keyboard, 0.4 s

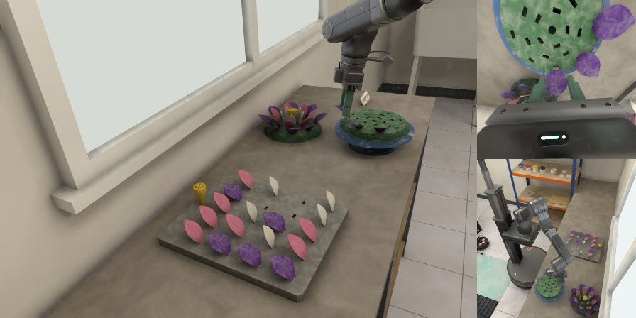R 273 426 988, -10 99 1, -12 0 -99, 43. Base. Camera 547, -4 50 87, 100 8 0

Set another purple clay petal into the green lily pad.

> f10 x6
